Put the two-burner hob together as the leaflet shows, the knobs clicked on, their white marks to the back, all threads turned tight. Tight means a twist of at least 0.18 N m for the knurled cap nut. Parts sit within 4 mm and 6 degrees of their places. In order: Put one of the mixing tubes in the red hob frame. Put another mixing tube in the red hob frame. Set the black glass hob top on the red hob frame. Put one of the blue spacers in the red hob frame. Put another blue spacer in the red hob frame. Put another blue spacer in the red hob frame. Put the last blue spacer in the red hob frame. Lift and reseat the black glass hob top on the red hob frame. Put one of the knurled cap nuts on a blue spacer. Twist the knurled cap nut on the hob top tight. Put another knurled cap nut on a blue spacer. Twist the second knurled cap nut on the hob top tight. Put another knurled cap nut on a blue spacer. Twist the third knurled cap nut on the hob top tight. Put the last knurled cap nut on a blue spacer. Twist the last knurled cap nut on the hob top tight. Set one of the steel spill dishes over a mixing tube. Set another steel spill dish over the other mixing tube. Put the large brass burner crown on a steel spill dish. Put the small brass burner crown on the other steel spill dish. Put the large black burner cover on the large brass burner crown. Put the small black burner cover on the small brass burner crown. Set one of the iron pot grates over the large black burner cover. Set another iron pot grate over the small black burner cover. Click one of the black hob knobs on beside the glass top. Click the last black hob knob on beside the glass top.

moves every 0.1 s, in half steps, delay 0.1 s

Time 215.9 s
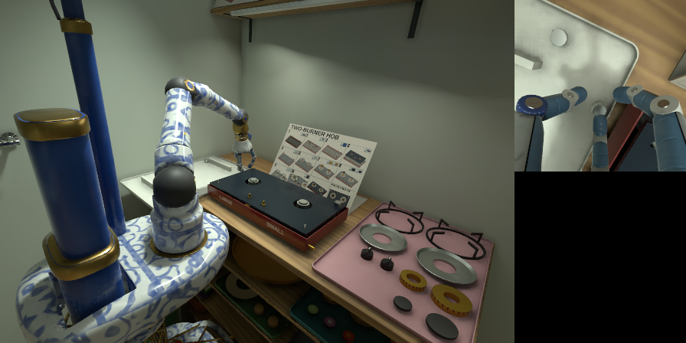C522 R490615543508598519564510424035t500474647i522513646m478512647e440523470

R502484504t500492500i508505500m492505500
R505498511t500487500i512507500m488507500
R505510511t500488500i511506500m489507500
R503516510
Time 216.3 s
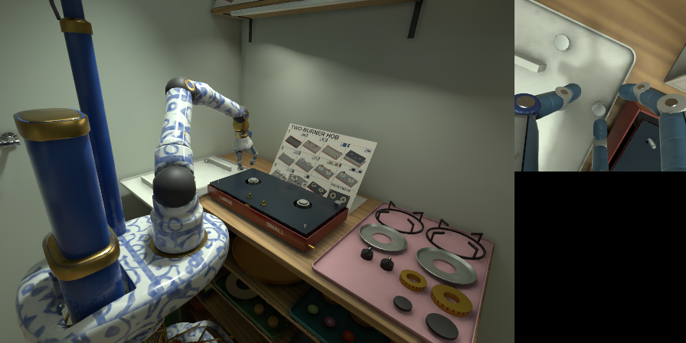C522 R491615545508598519564510424062t500461647i534519646m467519647e440524471

R503510507
R502504501502500501500
Rm499500500
hold
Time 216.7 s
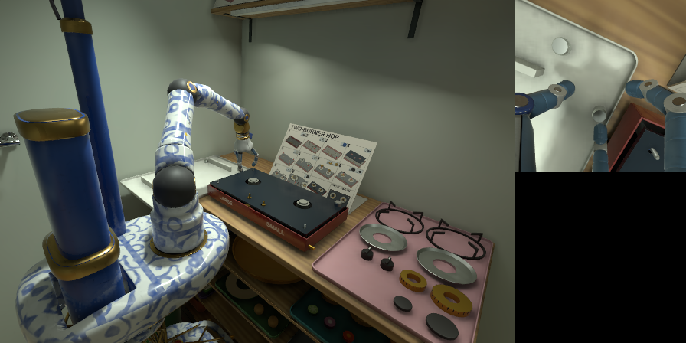C522 R491616546507598519564511424066t500459647i536520646m465521647e441525472

hold
R500512500
R500522500
R499522502
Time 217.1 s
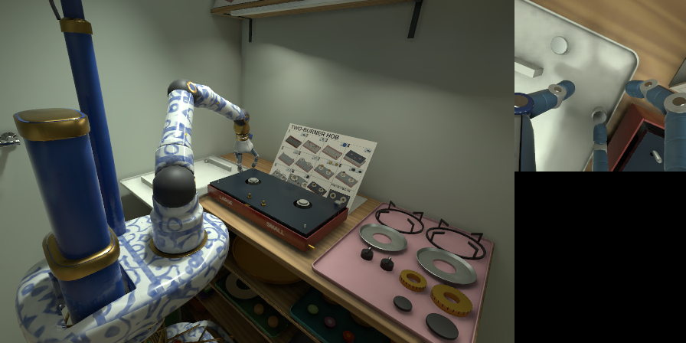C522 R491619546507598519564510424066t500459647i536520646m464521647e441526472

R499518502500498500500
R500518500
R503516500
R501510498
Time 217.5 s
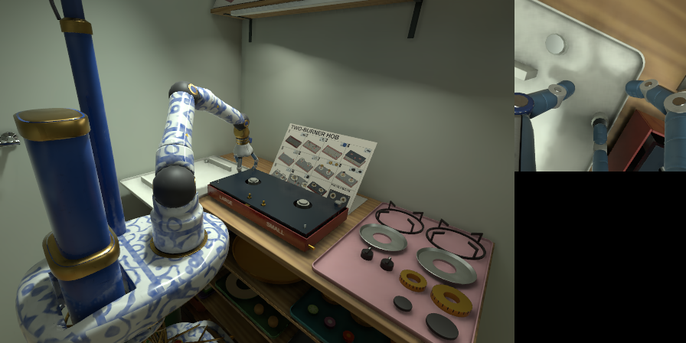C522 R491622546507598519565510424066t500459647i536520646m464520646e442528474

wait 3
Rm499502501
hold
R499502502m498502501
hold
R500502500501500498500m498502501
hold
